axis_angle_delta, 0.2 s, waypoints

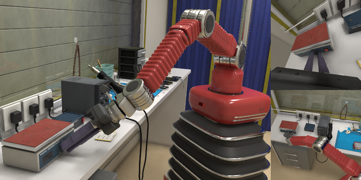R 270 -853 30, -21 -77 -60, -55 60 -58, 17. Camera 1060 -1001 424, -87 41 -25, 42 91 4

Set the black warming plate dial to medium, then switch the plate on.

position: 0.0 0.3 0.0; rotation: -0.53 -0.82 -0.22 6.7; gripper: 3.3
